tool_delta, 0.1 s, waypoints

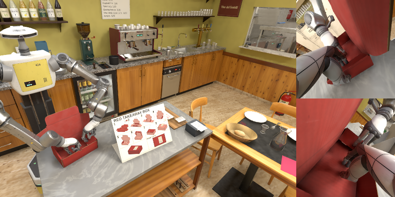R -490 904 842, 1 100 1, 69 -1 73, 21, tips 16 33 134, 26 70 135, 7 70 135, -11 43 72. L -395 864 942, 0 100 -1, 69 1 73, 38, tips 15 -27 133, 26 -81 135, 7 -83 135, -11 -44 68. Base. Camera 1723, 1 49 87, 100 -3 0

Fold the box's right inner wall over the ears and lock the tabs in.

R502501509499500500498t500501500i500500500m500500500r500500500 L499504502499500500486t499500500i500504499m500506499r500500500 B500500500
